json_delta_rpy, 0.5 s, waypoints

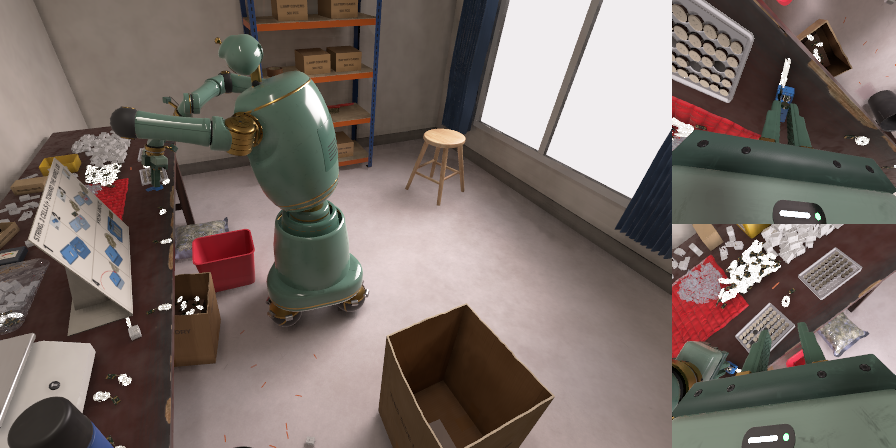R 603 32 866, 71 9 -70, 12 -99 -1, 38. L 566 207 750, 14 23 -96, -88 48 -1, 11. Base. Camera -431 1236 1450, 20 -78 -59, -97 -24 0

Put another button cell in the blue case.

{"right": {"position": {"x": 0.2, "y": 0.4, "z": -0.1}}, "left": {"position": {"x": 2.0, "y": 3.3, "z": -2.6}, "rotation": {"roll": -11.7, "pitch": 6.6, "yaw": -0.7}, "grip": 0.08}, "base": {"forward": 0.0, "left": -0.3, "turn_left": 0.0}}
